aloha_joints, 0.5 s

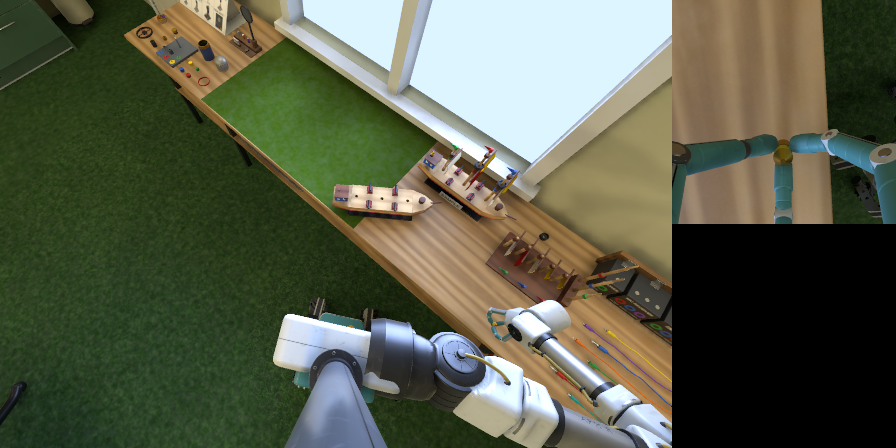R joints 60 108 -112 130 59 -48 -81, 197 -529 73, 0 -1 -100, -40 92 0, 12, tips 0 -12 199, 10 6 199, -11 6 199. Torso joints 475. Base. Camera 27 -1 1195, 35 8 -93, 21 -98 -1
[1.054, 1.884, -1.947, 2.275, 1.028, -0.838, -1.407, 0.07, 0.000, -0.012, 0.199, 0.010, 0.006, 0.199, -0.011, 0.006, 0.199, 0.475, 0.000, 0.000, 0.000]

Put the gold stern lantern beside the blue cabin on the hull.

[1.130, 1.578, -1.812, 2.378, 1.044, -1.123, -1.060, 0.00, 0.000, -0.008, 0.198, 0.006, 0.003, 0.198, -0.005, 0.002, 0.198, 0.474, 0.000, 0.000, 0.000]
